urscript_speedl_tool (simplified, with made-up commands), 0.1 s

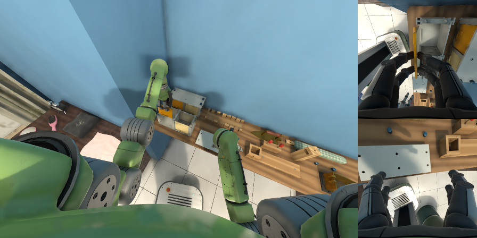R 275 666 235, 37 91 18, 84 -24 -49, 126, tips 18 -74 147, 18 74 147, -18 74 147, -18 -74 147. L -78 586 473, 6 99 -11, 45 7 89, 0, tips 19 5 146, 18 -11 148, -18 -11 148, -18 6 145. Base. Camera 1649, 0 84 55, 100 0 0

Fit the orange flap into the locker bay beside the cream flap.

right: speedl(in_tool([0.000, 0.000, 0.000, 0.00, 0.00, 0.00]), a=5)
right: rq_move(0)
right: set_thumb([0.000, 0.000, 0.000])
right: set_index([0.000, 0.000, 0.000])
right: set_middle([0.000, 0.000, 0.000])
right: set_ring([0.000, 0.000, 0.000])
left: speedl(in_tool([-0.004, 0.005, 0.020, 0.00, 0.06, 0.00]), a=5)
left: rq_move(255)
left: set_thumb([0.000, 0.000, 0.000])
left: set_index([0.000, 0.000, 0.000])
left: set_middle([0.000, 0.000, 0.000])
left: set_ring([0.000, 0.000, 0.000])
set_base([0.000, 0.000, 0.00])
